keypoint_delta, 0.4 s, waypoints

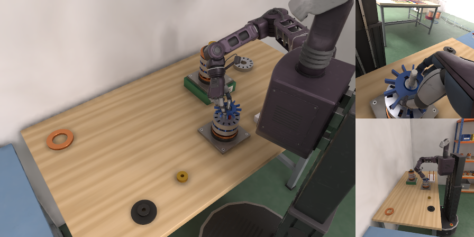R 180 740 775, 45 87 -20, -40 0 -92, 35, tips 13 8 105, 12 73 105, 5 38 53, -9 36 47, -18 35 43. Base. Camera 891, 0 72 69, 100 0 0

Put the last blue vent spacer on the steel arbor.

R500504500494501487506501514t502531493i503469494m500500500r500499500l500500500 B500500500
